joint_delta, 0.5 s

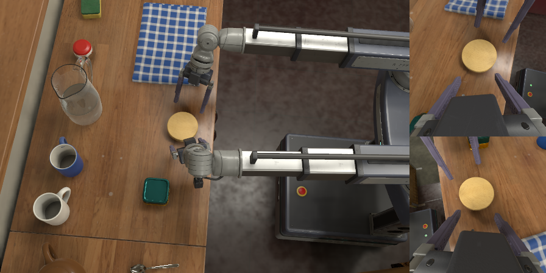R joints -1 126 126 31 -80 -73, 744 -38 47, 17 50 -85, 94 -33 0, 80. L joints 4 112 136 31 -81 -76, 742 101 47, 19 -49 -85, -93 -36 0, 80. Torso joints 630. Camera 710 538 1276, -2 -36 -93, -100 -7 5

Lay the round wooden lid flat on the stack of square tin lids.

R473505505422488538482 L469503503423495538482
